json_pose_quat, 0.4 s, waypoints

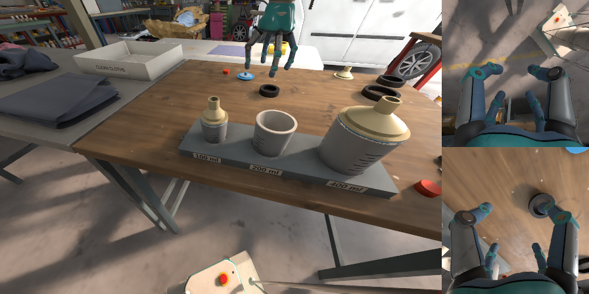R 528 -314 111, 0 1 -100, -36 -93 -1, 97, tips 0 -55 123, 55 0 123, 0 55 124, -55 0 123. L 350 381 218, 0 0 -100, 0 -100 0, 58, tips 0 35 123, 35 0 123, 0 -36 123, -36 0 123. Base. Head -21 46. Camera 151 -29 249, 65 -25 -72, -36 -93 0
{"right": {"position": [0.528, -0.314, 0.111], "rotation": [0.006, -0.983, 0.181, -0.001], "gripper": 0.097, "thumb": [0.000, -0.055, 0.123], "index": [0.055, 0.000, 0.123], "middle": [0.000, 0.055, 0.124], "ring": [-0.055, 0.000, 0.123]}, "left": {"position": [0.350, 0.381, 0.218], "rotation": [0.001, 1.000, 0.000, -0.001], "gripper": 0.058, "thumb": [0.000, 0.035, 0.123], "index": [0.035, 0.000, 0.123], "middle": [0.000, -0.036, 0.123], "ring": [-0.036, 0.000, 0.123]}, "base": [0.000, 0.000, 0.000], "head": [-0.367, 0.804]}

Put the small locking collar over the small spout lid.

{"right": {"position": [0.566, -0.374, 0.064], "rotation": [0.006, -0.997, -0.075, -0.005], "middle": [0.000, 0.055, 0.123]}, "left": {"position": [0.350, 0.381, 0.217], "gripper": 0.057, "thumb": [0.000, 0.035, 0.124], "middle": [0.000, -0.035, 0.123], "ring": [-0.036, 0.000, 0.124]}}
